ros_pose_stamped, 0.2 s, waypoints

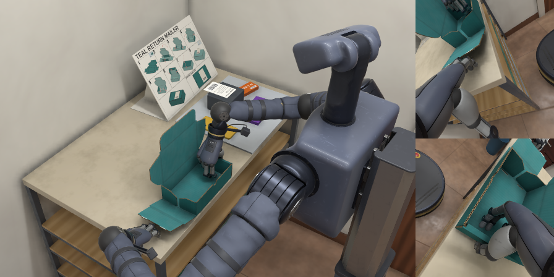R 470 -96 841, 3 -27 -96, -9 96 -27, 29, tips 15 24 124, 24 66 124, 6 69 124, -10 40 66, -22 39 59. L 418 325 823, 0 1 -100, -27 96 1, 96, tips 15 36 106, 21 -129 107, 4 -131 108, -12 -130 105, -30 -124 85. Base. Camera -254 873 1980, 48 -61 -64, -78 -62 0
right_pose: {position: {x: 0.4704, y: -0.0963, z: 0.8411}, orientation: {x: -0.049, y: 0.989, z: -0.138, w: 0.010}}
right_gripper: {position: 0.0287}
right_thumb: {thumb_x: 0.0153, thumb_y: 0.0237, thumb_z: 0.1240}
right_index: {index_x: 0.0236, index_y: 0.0661, index_z: 0.1243}
right_middle: {middle_x: 0.0062, middle_y: 0.0688, middle_z: 0.1243}
right_ring: {ring_x: -0.0098, ring_y: 0.0399, ring_z: 0.0657}
right_little: {little_x: -0.0216, little_y: 0.0389, little_z: 0.0595}
left_pose: {position: {x: 0.4179, y: 0.3247, z: 0.8230}, orientation: {x: 0.137, y: -0.991, z: -0.003, w: 0.000}}
left_gripper: {position: 0.0960}
left_thumb: {thumb_x: 0.0153, thumb_y: 0.0362, thumb_z: 0.1061}
left_index: {index_x: 0.0210, index_y: -0.1294, index_z: 0.1069}
left_middle: {middle_x: 0.0042, middle_y: -0.1306, middle_z: 0.1083}
left_ring: {ring_x: -0.0124, ring_y: -0.1305, ring_z: 0.1048}
left_little: {little_x: -0.0302, little_y: -0.1239, little_z: 0.0849}
base: {forward: 0.0000, left: 0.0000, turn_left: 0.000}

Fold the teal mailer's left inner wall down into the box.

right_pose: {position: {x: 0.4705, y: -0.0991, z: 0.8319}, orientation: {x: -0.049, y: 0.988, z: -0.145, w: 0.008}}
right_gripper: {position: 0.0350}
right_thumb: {thumb_x: 0.0152, thumb_y: 0.0256, thumb_z: 0.1236}
right_index: {index_x: 0.0246, index_y: 0.0780, index_z: 0.1262}
right_middle: {middle_x: 0.0062, middle_y: 0.0734, middle_z: 0.1264}
right_ring: {ring_x: -0.0099, ring_y: 0.0407, ring_z: 0.0651}
right_little: {little_x: -0.0215, little_y: 0.0395, little_z: 0.0596}
left_pose: {position: {x: 0.4214, y: 0.2978, z: 0.8380}, orientation: {x: 0.136, y: -0.988, z: 0.073, w: -0.009}}
left_thumb: {thumb_x: 0.0153, thumb_y: 0.0361, thumb_z: 0.1061}
left_middle: {middle_x: 0.0042, middle_y: -0.1303, middle_z: 0.1076}
left_ring: {ring_x: -0.0124, ring_y: -0.1306, ring_z: 0.1047}
left_little: {little_x: -0.0301, little_y: -0.1246, little_z: 0.0838}
